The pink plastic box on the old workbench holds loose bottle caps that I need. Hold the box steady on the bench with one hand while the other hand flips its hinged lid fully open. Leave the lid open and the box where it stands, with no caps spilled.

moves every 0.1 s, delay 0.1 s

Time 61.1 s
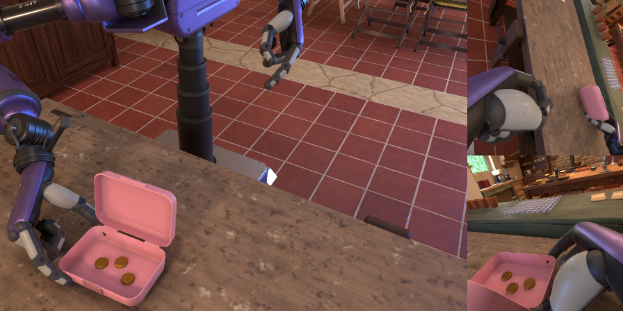C538 R414682389569566470463497407087t527503718i526654719m511579610r482575598l461573589e298608535 L512617516415529456448440561000t557364666i550308713m509430612r483434603l462434596e622596668

Rt500498500i500502500l500500501
Rt500497500i500503500l501500500
Rt500496500i500503500l501500499
Rt499488500i500514500m500498509r500499503l502497504
Rt498485500i500516500m500499510r500496511l501498505
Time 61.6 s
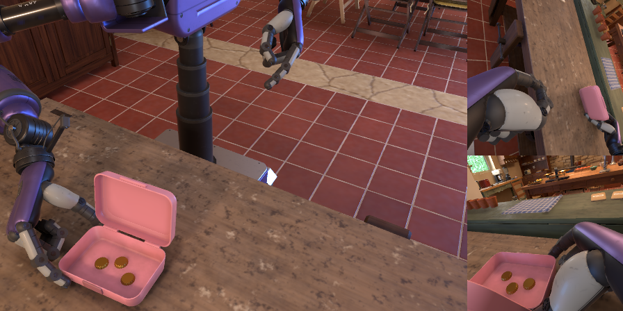C538 R414682389569566471463497407093t528499718i526658720m511579610r482575598l461573589e298608534 L512617516415529456448440561000t557364666i550308713m509430612r483434603l462434596e622596668

Rt498487499m500499510r500498508l501498507
Rt499496500m499500510r501499504l500499504
Rt500505501m499499509r501497506l501496506
Rm500500507r501497506l501497506
R498499501m500500503r500498505l502498505
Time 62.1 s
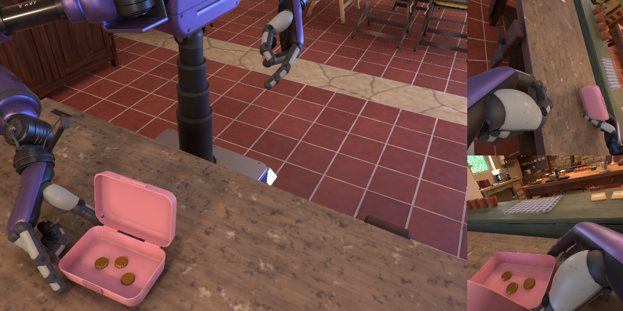C538 R414682389569566471463497407113t526486717i526674720m511576627r483571608l461569598e298608534 L512617516415529456448440561000t557364666i550308713m509430612r483434603l462434596e622596668

R492495503500499502500t500502500r499501503l501500503
R485490506501498504500l501501502
R476482508502496506500r500501502l500501502e496458493 Le500505502
R470476508502494507500t500499500e497450495
R468473506503494508500r500500501e499443493
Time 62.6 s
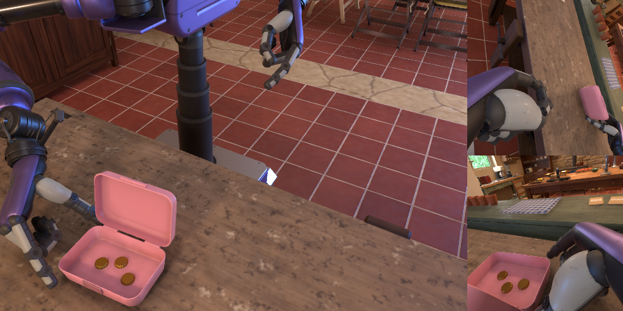C538 R408678391566570473466496406109t526490718i526674720m511576630r483570615l463568604e296597536 L511617516415529456448440561000t557364666i550308713m509430612r483434603l462434596e622596668

R470472505503494508500e502442492
R472471503503494507500e505443491
R473471502502494507500e509444489
R474470501502494507500e512446489
R476472500502495507500e512458490
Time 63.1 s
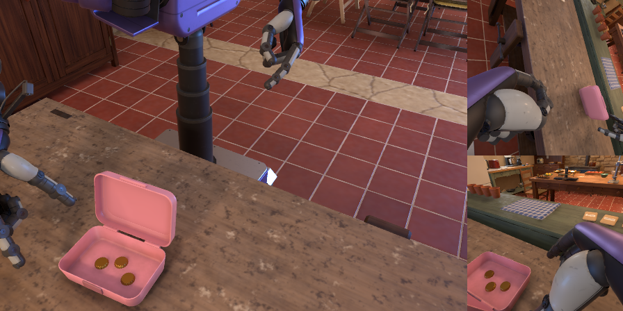C538 R392663394557581484476497403110t526489718i526674720m511576630r483570616l462568604e297562538 L511617516415529456448440562000t557364666i550308713m509430612r483434603l462434596e622596668

R479474500502495506500e511466492
R484482500501496504500e508480491
R492491500
R497498500500500500500
hold
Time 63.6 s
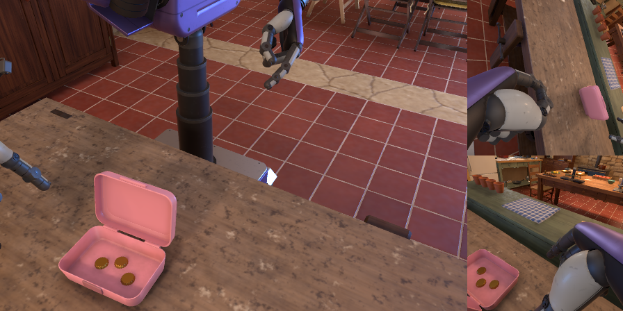C538 R383653395550586490484498401110t526489718i526674720m511576630r483570616l462568604e301545539 L511617516415529456448440561000t557364666i550308713m509430612r483434603l462434596e622596668

R498499500
hold
hold
hold
hold
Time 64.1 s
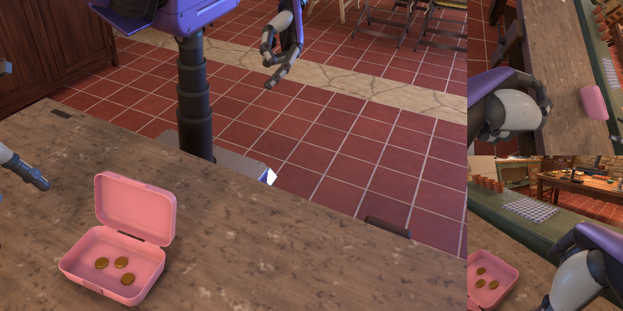C538 R383653395550586490483498401110t526489718i526674720m511576630r483570616l462568604e301545539 L512617516415529456448440561000t557364666i550308713m509430612r483434603l462434596e622596668

hold
hold
hold
hold
hold
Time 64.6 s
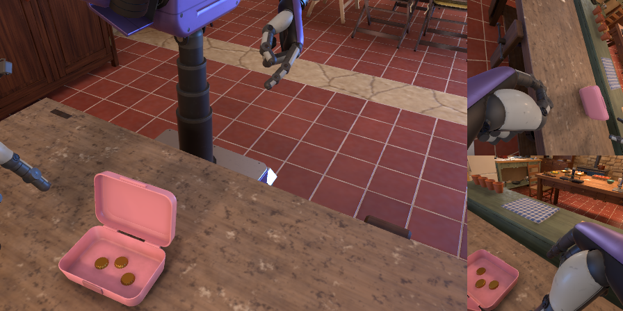C538 R383653395550586490483498401110t526489718i526674720m511576630r483570616l462568604e301545539 L512617516415529456448440561000t557364666i550308713m509430612r483434603l462434596e622596668

hold
hold
hold
hold
hold
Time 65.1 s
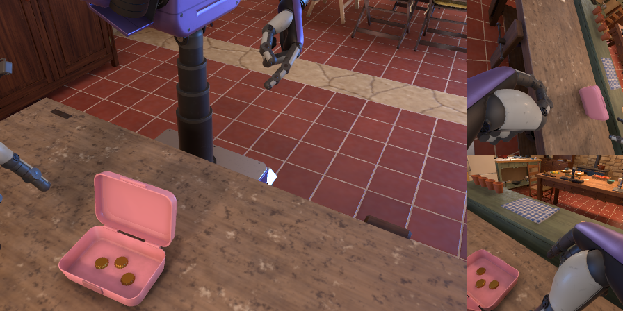C538 R383653395550586490483498401110t526489718i526674720m511576630r483570616l462568604e301545539 L512617516415529456448440561000t557364666i550308713m509430612r483434603l462434596e622596668

done
